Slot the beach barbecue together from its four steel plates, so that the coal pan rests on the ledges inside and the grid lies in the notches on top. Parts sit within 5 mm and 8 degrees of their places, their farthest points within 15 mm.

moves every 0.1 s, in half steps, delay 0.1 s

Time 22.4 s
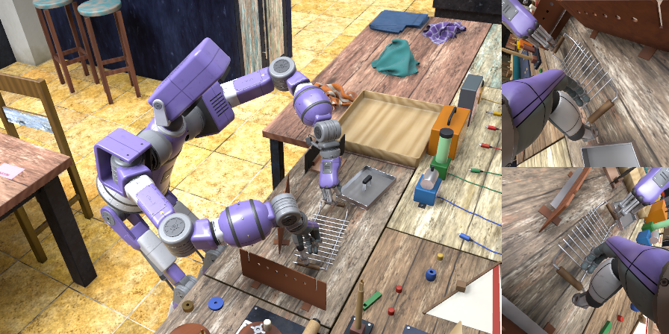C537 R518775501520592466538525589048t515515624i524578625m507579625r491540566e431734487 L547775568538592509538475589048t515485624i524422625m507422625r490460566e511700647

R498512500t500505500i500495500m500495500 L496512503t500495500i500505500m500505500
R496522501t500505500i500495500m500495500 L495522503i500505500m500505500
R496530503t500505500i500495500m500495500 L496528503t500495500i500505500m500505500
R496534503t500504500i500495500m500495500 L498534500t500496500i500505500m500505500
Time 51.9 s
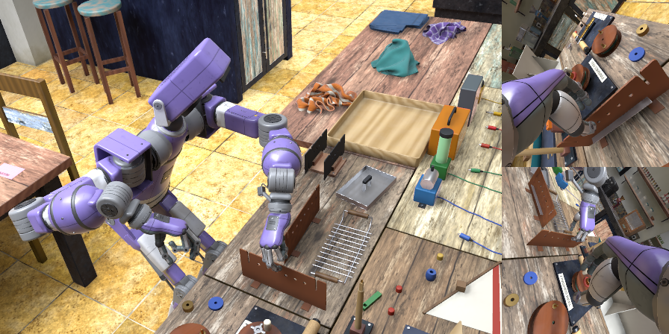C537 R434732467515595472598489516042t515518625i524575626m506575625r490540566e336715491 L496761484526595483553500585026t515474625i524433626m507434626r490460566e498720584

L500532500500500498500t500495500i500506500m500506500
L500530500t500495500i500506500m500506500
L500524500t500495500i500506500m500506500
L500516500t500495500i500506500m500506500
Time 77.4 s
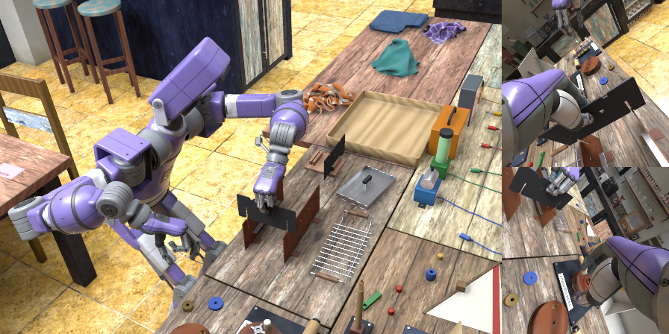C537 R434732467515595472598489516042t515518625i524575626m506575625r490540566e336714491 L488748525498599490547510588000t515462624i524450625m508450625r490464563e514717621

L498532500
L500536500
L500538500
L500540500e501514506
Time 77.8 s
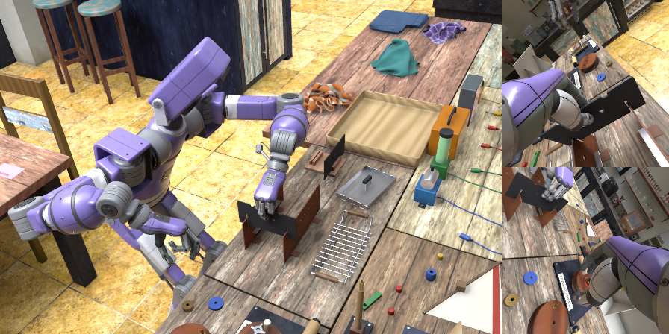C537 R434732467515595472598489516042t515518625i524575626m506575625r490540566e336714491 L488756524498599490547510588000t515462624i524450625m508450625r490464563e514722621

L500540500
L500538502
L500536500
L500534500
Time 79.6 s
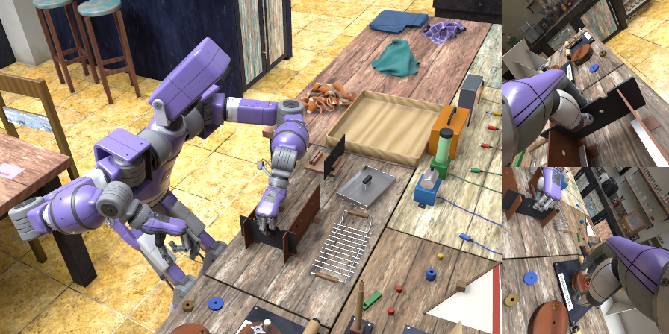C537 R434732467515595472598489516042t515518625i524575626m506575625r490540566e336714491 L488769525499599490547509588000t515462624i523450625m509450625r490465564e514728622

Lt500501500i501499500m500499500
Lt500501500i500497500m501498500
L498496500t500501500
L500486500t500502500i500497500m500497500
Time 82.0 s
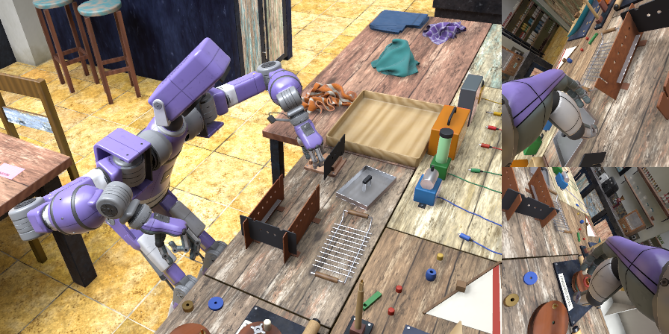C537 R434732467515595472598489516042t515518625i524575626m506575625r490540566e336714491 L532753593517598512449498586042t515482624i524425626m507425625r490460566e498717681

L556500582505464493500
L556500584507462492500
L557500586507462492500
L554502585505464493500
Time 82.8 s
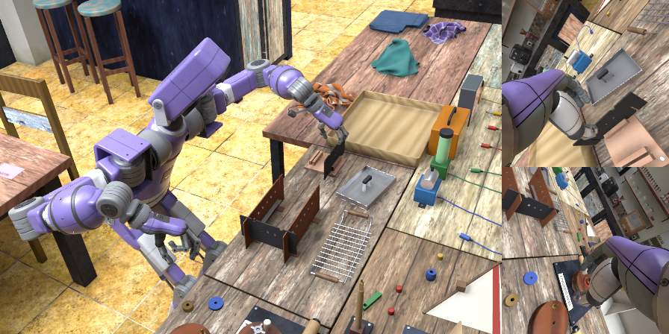C537 R434732467515595472598489516042t515518625i524575626m506575625r490540566e336714491 L553756625516595526415499553042t515482624i524425626m507425625r490460566e489720691

L509528512502494498500
L503518504
L500510498
L500504500
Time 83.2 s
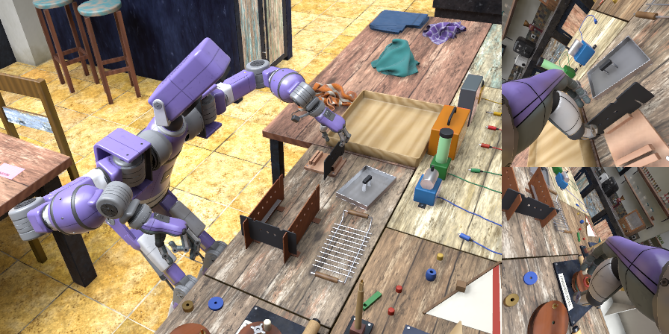C537 R434732467515595472598489516042t515518625i524575626m506575625r490540566e336714491 L554761627516595527414500551042t515482624i524425626m507425625r490460566e489720692

hold
hold
L500506498t500495500i500506500m500505500
L500514498
L500526500i500506500m500505500
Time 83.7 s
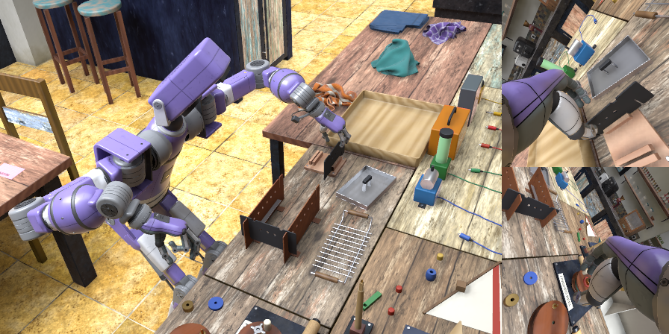C537 R434732467515595472598489516042t515518625i524575626m506575625r490540566e336714491 L554762627516595527414500551037t515479624i524428626m507427625r490460566e489721692

L500534500t500496500i500506500m500505500
L500538500i500506500m500505500
L498540500t500496500i500506500m500505500
L500532500t500496500i500506500m500505500
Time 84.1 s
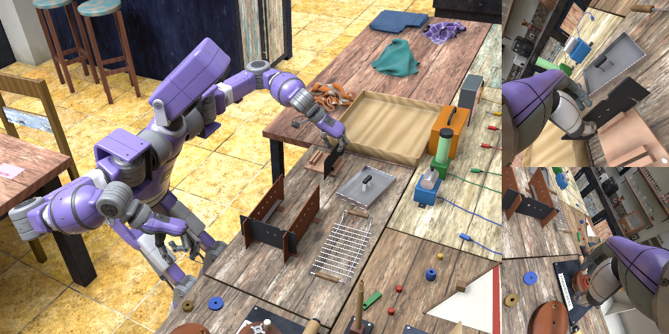C537 R434732467515595472598489516042t515518625i524575626m506575625r490540566e336714491 L554769627516595527414500551025t515475624i524436626m507433625r490460566e488722692

L500522500t499496500i500506500m500505500
Lt499496500i500506500m500506500
Lt500496500i500506500m500506500
L500500500t500496500i500507500m500506500
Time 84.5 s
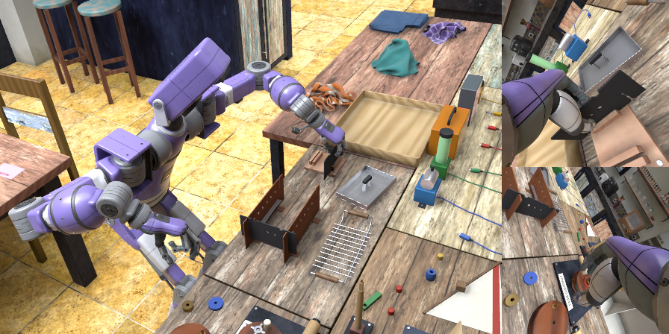C537 R434732467515595472598489516042t515518625i524575626m506575625r490540566e336714491 L554772627516595527414500551015t515471624i524442626m507439626r490460566e488722692

Lt500495500i500506499m500506499
Lt500495500m500506500
Lt500495500
Lt500497500
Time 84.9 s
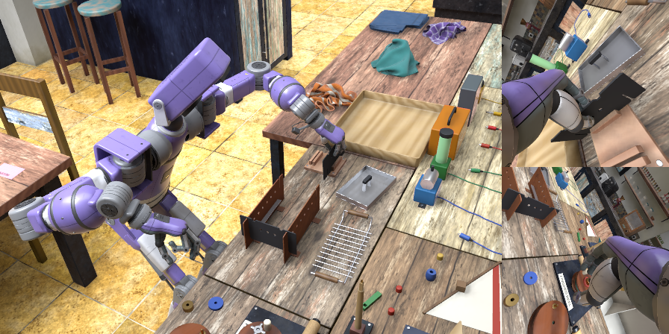C537 R434732467515595472598489516042t515518625i524575626m506575625r490540566e336714491 L554773627516595527414500551003t515465624i524449625m507447625r490460566e488722692

Lt501492497i498505498m499503497r500500499
Lt502483493i497510496m499508495r500500497
Lt503476489i496513494m499511493
Lr500500497
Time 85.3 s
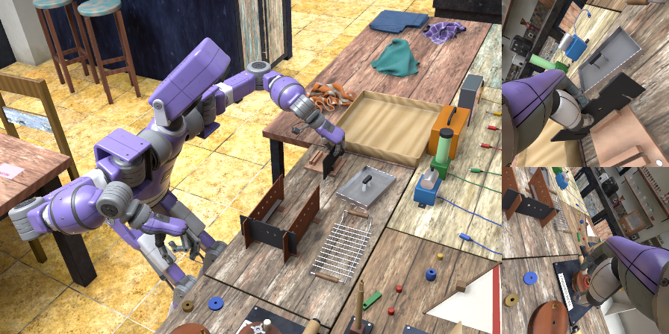C537 R434732467515595472598489516042t515518625i524575626m506575625r490540566e336714491 L554773627516595527414500551000t515463624i524449625m506449625r490460564e488722692

Li496513494r500500497
Lt502478491r500503500
hold
hold
Lr500502502
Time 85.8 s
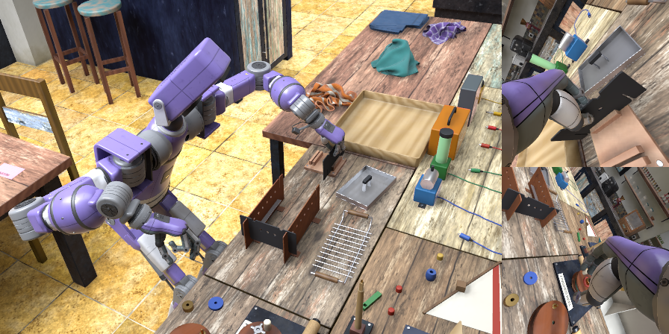C537 R434732467515595472598489516042t515518625i524575626m506575625r490540566e336714491 L554773627516595527414500551000t516462624i525450625m508449624r490464564e488722692

Lr500502502
Lr500502502
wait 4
L500494500
L500486500
L500472500
L498462500
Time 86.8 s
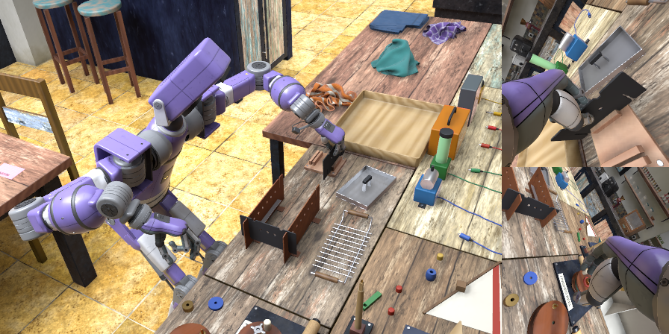C537 R434732467515595472598489516042t515518625i524575626m506575625r490540566e336714491 L554771627516595527414500551000t516462624i525450625m508449624r490465565e488722692

L498454498
L500456498
L500466498
L500480500
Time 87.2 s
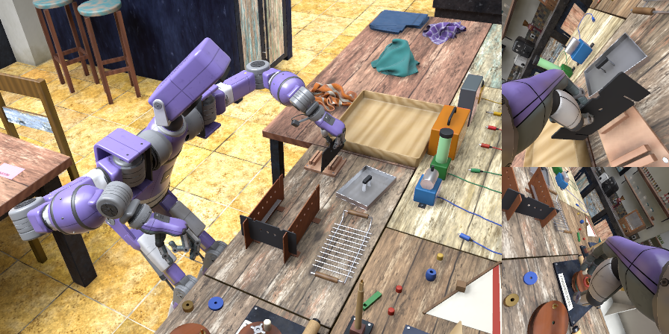C537 R434732467515595472598489516042t515518625i524575626m506575625r490540566e336714491 L554763627516595527414500551000t516462624i525450625m509449624r490465565e489721692

L500488500
hold
hold
hold
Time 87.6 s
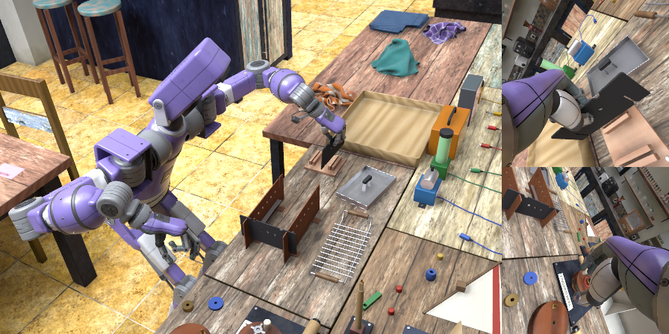C537 R434732467515595472598489516042t515518625i524575626m506575625r490540566e336714491 L554761627516595527414500551000t516462624i525450625m509449624r490465565e489721692

L497492496500504500500
L494484493500508500500
L486464482500514500500
L478444472500522500500
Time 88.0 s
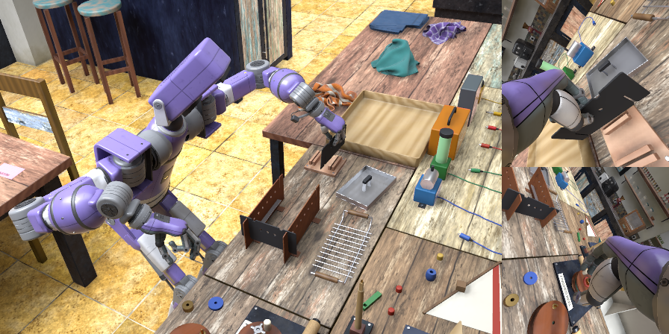C537 R434732467515595472598489516042t515518625i524575626m506575625r490540566e336714491 L553759626517595526416500554000t516462624i525450625m509449624r490465565e489720692

L469426459498532498500
L464422456498536498500
L463432452498538500500
L463448452498540500500
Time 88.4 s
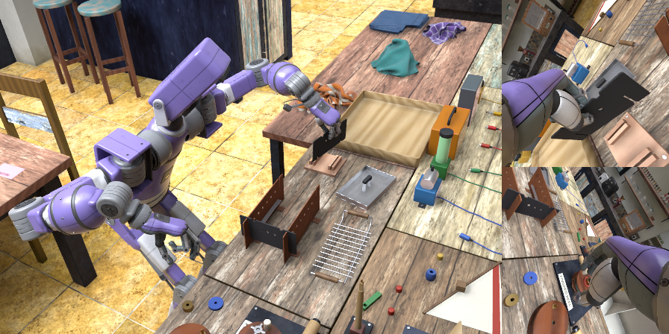C537 R434732467515595472598489516042t515518625i524575626m506575625r490540566e336714491 L547745617523595521430501571000t516462624i525450625m509449624r490465565e490718690

L464470454498538500500
L464486454498538500500
L463494452498540498500
L463498452498540498500
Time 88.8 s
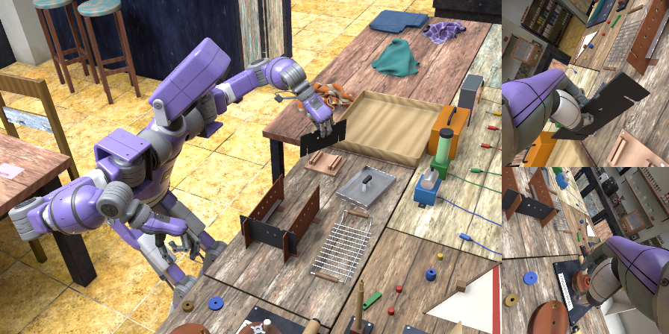C537 R434732467515595472598489516042t515518625i524575626m506575625r490540566e336714491 L540740607528595513452502588000t516462624i525450625m509449624r490465565e492718689

L464500454498538500500
L463500452498538500500e512494487
Re500492502 L466498454498538500500e512492487
Re500502500 L464498454498540498500
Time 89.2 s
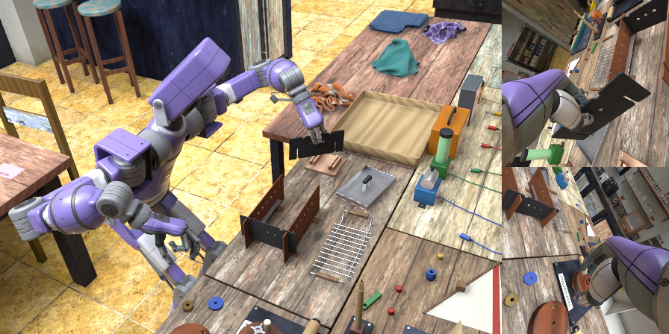C537 R434732467515595472598489516042t515518625i524575626m506575625r490540566e336713491 L533740597531595503478504598000t516462624i525450625m509449624r490465565e494717686

L464498454498540500500
L463496452498540500500
L465498452498538500500
L466498454498538498500
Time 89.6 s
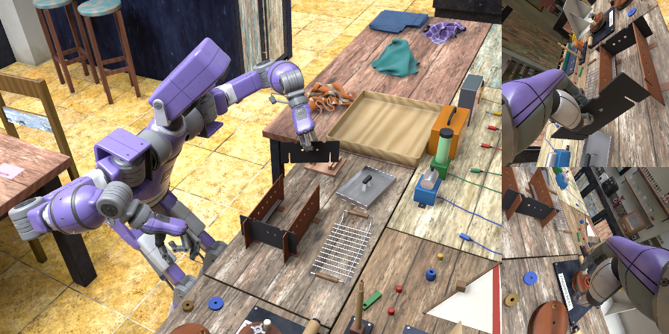C537 R434732467515595472598489516042t515518625i524575626m506575625r490540566e336714491 L526740588530595494503505600000t515462624i525450625m509449624r490465565e497717683

L464498454498540498500
L464498454498538500500
L468500456498536500500
L473502461498532500500e520498469
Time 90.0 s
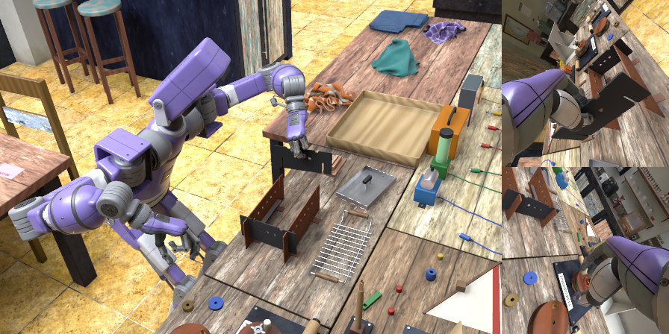C537 R434732467515595472598489516042t515518625i524575626m506575625r490540566e336714491 L518740577528595484533506594000t515462624i525450625m509449625r490465565e503718675

L480510474500524500500
L487516484500514500500
L492516493500506500500
L497510496
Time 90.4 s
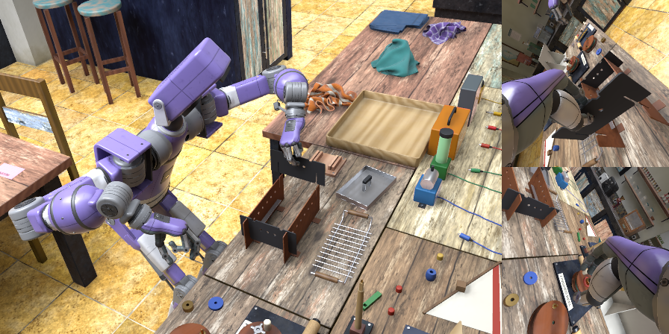C537 R434732467515595472598489516042t515518625i524575626m506575625r490540566e336714491 L514743572525595480547506588000t515462624i525450625m509449625r490465565e505718671

hold
hold
hold
L500498502
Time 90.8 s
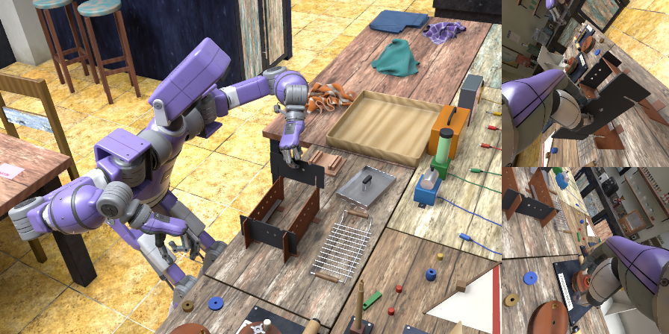C537 R434732467515595472598489516042t515518625i524575626m506575625r490540566e336714491 L514744572525595480547506588000t515462624i525450625m509449625r490465565e505719671

L498500502500500498500
L498502500500498498500
L498506500
L500512500500498498500
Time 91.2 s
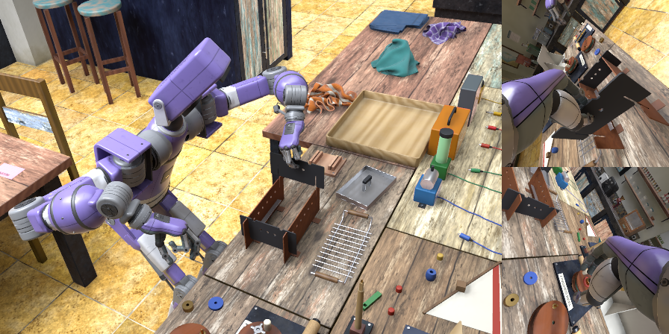C537 R434732467515595472598489516042t515518625i524575626m506575625r490540566e336714491 L514744572526594480547506588000t515462624i525450625m509449625r490465565e505719672

L498518500
L498522500
L500526500
L500530500
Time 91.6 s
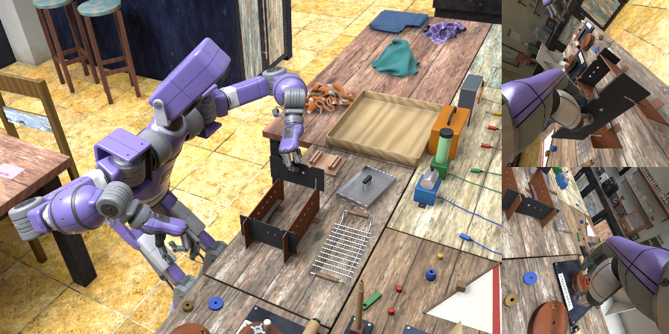C537 R434732467515595472598489516042t515518625i524575626m506575625r490540566e336714491 L514749572527594480546506589000t515462624i525450625m509449625r490465565e504720673

L498536500
L498538502
L500538500
L500540500
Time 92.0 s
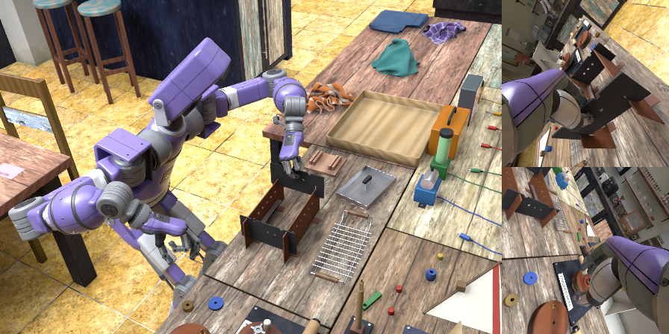C537 R434732467515595472598489516042t515518625i524575626m506575625r490540566e336714491 L514756572527594480546506589000t515462624i525450625m509449624r490465565e504723674

L500540500
L500538502
L500532500e498504502
L498526500
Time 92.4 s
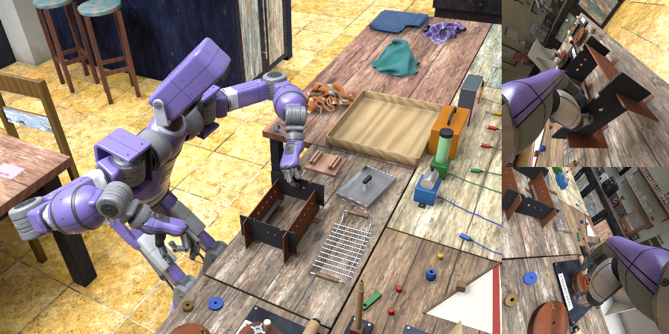C537 R434732467515595472598489516042t515518625i524575626m506575625r490540566e336714491 L514764572527594480546506589000t515462624i525450625m509449625r490465565e503726674

L498518500
L498512500
L500508500
hold
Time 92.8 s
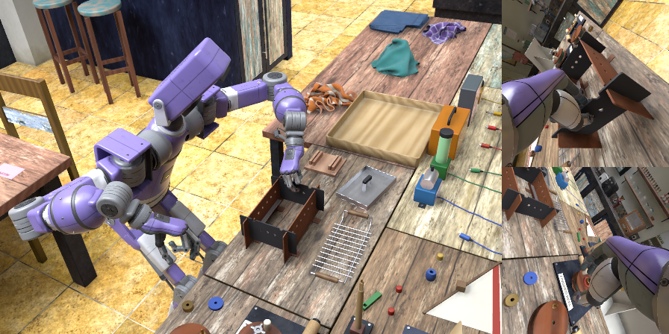C537 R434732467515595472598489516042t515518625i524575626m506575625r490540566e336714491 L514769572527594480546506589000t515462624i525450625m509449625r490465565e503726675

hold
Lt501489496i498506497m498505497r500501501
L500500500t501500500i500501500m500501500r500500499
Lt500501500i500499500m500499500r500500499
L500498500t500501500i500498500m501499500r500499500
L500494500t500501500i500498500m500498500
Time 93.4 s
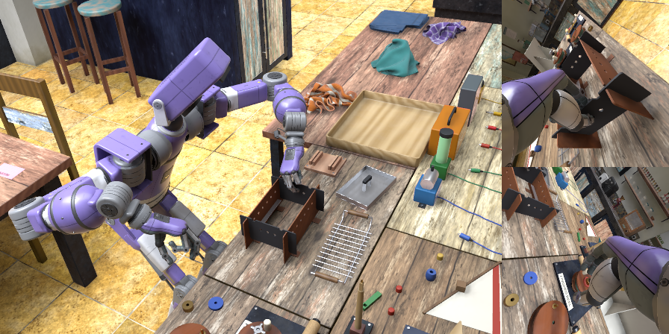C537 R434732467515595472598489516042t515518625i524575626m506575625r490540566e336714491 L514769572527594480546506589000t515464624i525449625m509448625r490465565e503726674

L500486500t500502500i500497500m500497500
L502468500t500508500i500489500m500489500r500498500
L504452501500496500500t500513500i500484500m500485500r500497500
L515442505500490502500t500517500i501481500m499482500r500497501
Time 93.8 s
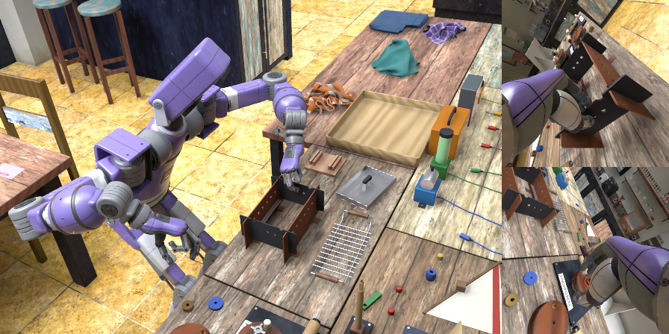C537 R434732467515595472598489516042t515518625i524575626m506575625r490540566e336714491 L514764572527594480546506589013t515469624i525442625m509440625r490463565e503725674

L529444510501484504500t500515500i499483500m498485500r500498501
L544458515501474504500t500508500m498490500r500498501
L555478517501468504500
L563490519501464504500
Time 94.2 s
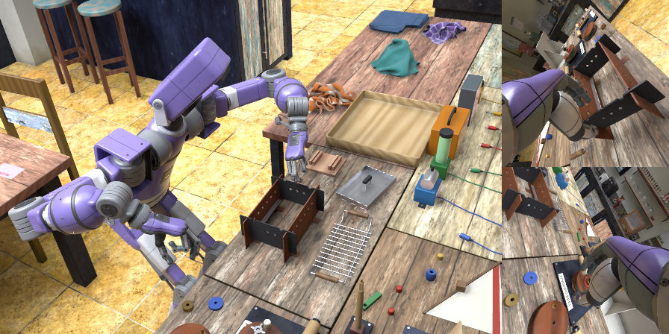C537 R434732467515595472598489516042t515518625i524575626m506575625r490540566e336714491 L520755574527595483536506593047t515485624i525423625m507423625r490461566e503722675

L565496519501462506500e498490502
L566498521501462506500
L564500521501462506500
L566502523501460506500
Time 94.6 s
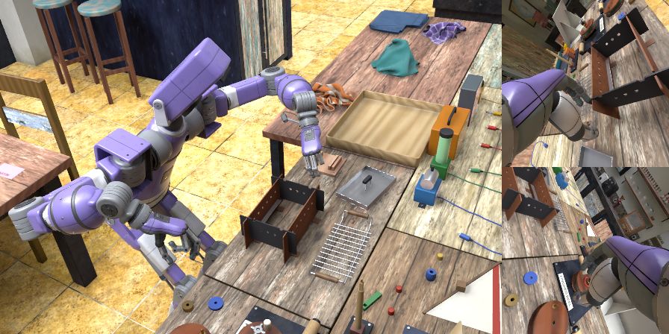C537 R434732467515595472598489516042t515518625i524575626m506575625r490540566e336714491 L533753578526596491510507599049t515485624i524421625m507421625r490460566e503721675

L566500521501460504500
L565500519501462504500
L565500519501462504500
L568500521501462506500
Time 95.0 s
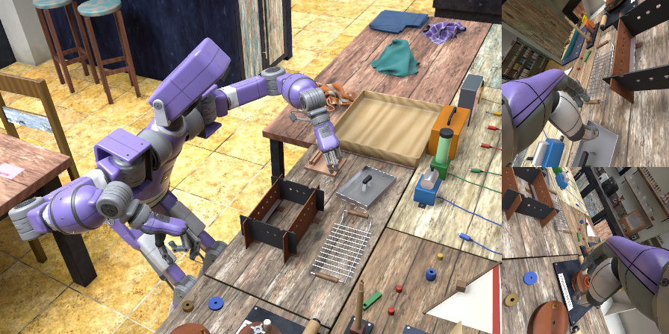C537 R434732467515595472598489516042t515518625i524575626m506575625r490540566e336714491 L548754583523597499479506598049t515485624i524421625m507421625r490460566e504721674

L566498521501462506500
L566500521501462504500
L566502521501462504500
L566510521501462504500e512494477
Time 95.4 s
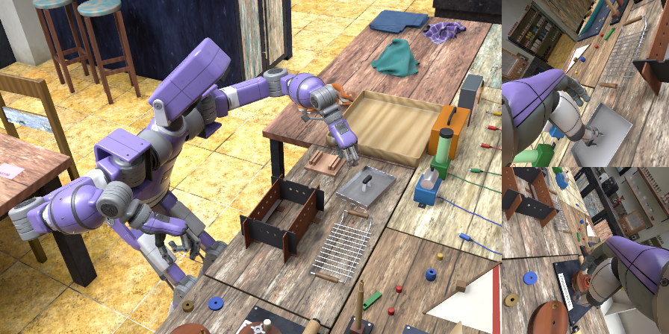C537 R434732467515595472598489516042t515518625i524575626m506575625r490540566e336714491 L559754587519598505456504590049t515485624i524421625m507421625r490460566e505720671

L563522519501462504500e513494475
L561540518501466504500
L555560517501470504500
L539564512500478502500
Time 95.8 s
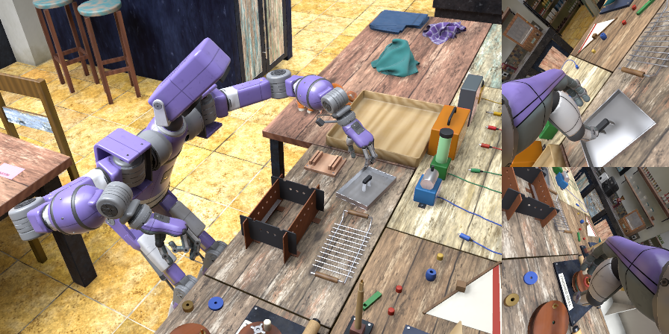C537 R434732467515595472598489516042t515518625i524575626m506575625r490540566e336715491 L574760592513599510432501574049t515485624i524421625m507421625r490460566e508721665

L522560510500486502500
L509540504500494500500
L504524501
L500512498
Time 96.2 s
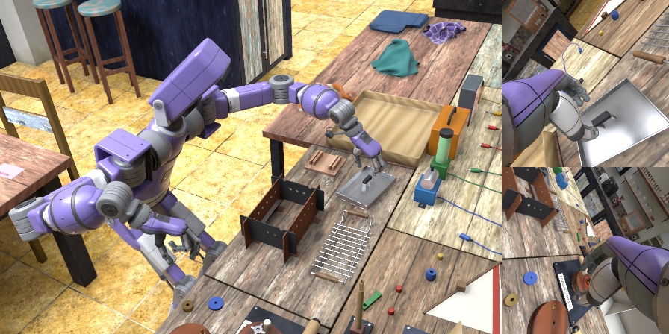C537 R434732467515595472598489516042t515518625i524575626m506575625r490540566e336715491 L578770594510599511426500567049t515485624i524421625m507421625r490460566e509724663

hold
hold
L500498500
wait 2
L500504500t500494500i499505500m500505500
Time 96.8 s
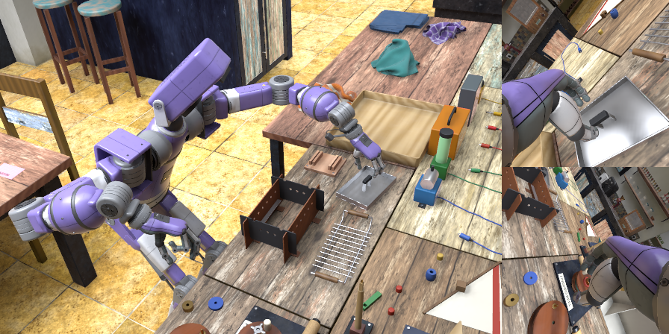C537 R434732467515595472598489516042t515518625i524575626m506575625r490540566e336715491 L578771594511599511426500567049t515485624i524421625m507421625r490460566e509725663

L500512500
L500522500t500494500m500505500
L502530500502498500500t500496500i500504500m500505500
L500536500t500497500i500504500m500504500
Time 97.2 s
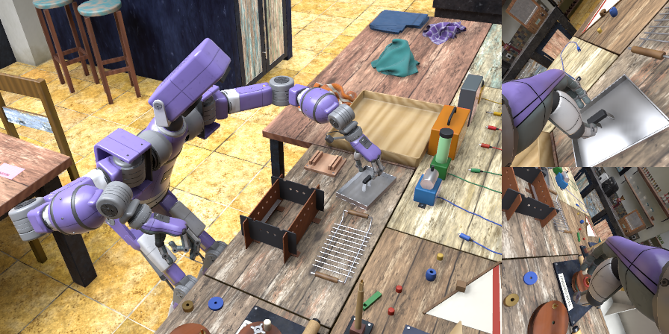C537 R434732467515595472598489516042t515518625i524575626m506575625r490540566e336715491 L578774594511599512426500567037t515479624i523426625m507427625r490460566e509726663

L500534500500500500500t500497500i500504500m500505500
L500526500t500496500i500504500m500504500
L500518500i500504500m500504500
Lt500496500i500504500m500505500
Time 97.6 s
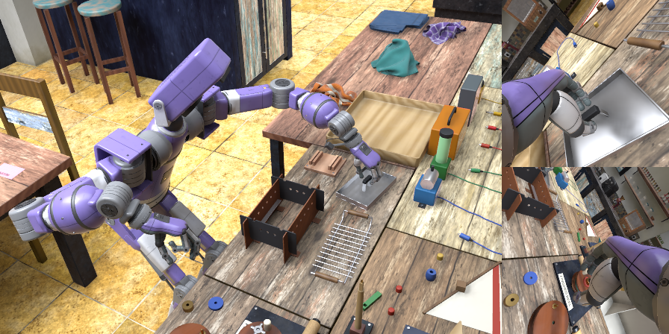C537 R434732467515595472598489516042t515518625i524575626m506575625r490540566e336715491 L578780594511599512426500567027t516475624i523432625m507433625r490460566e509728663

Lt499496500i500504500
Lt499496500i500504500m500505500
L500500502t500496500i500504500m500505500
Lt500496500i500504500m500505500
